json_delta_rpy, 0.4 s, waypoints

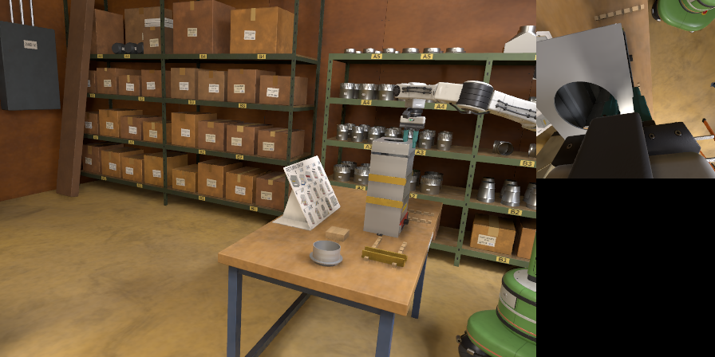R 537 -449 393, 0 0 -100, -42 91 0, 26. Base. Camera 2038 518 604, -59 -77 -22, -80 60 4

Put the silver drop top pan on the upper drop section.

{"arm": {"position": {"x": -0.2, "y": -1.0, "z": -11.6}, "rotation": {"roll": -0.3, "pitch": -0.2, "yaw": 0.0}, "grip": 0.00}}
